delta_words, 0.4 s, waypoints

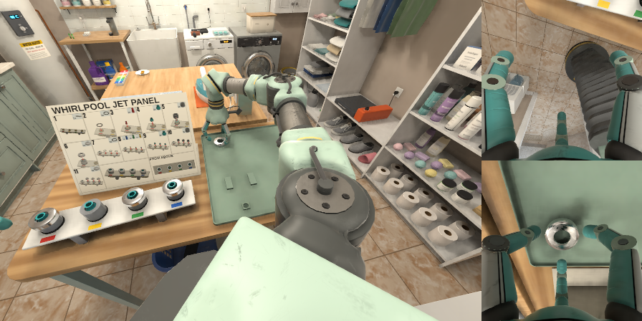R -92 515 659, 0 100 0, -29 0 -96, 70, tips 0 -43 146, 38 21 146, -37 22 146. L -439 296 75, 0 100 0, 51 0 86, 142, tips 0 82 147, 71 -41 147, -71 -41 147. Base. Head -59 45. Camera 557, 0 71 70, 100 0 0

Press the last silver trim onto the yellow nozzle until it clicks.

R down 21 tipaway 0 close 13t500507500i493497500m506497500 L right 0 tipaway 0 B500500500
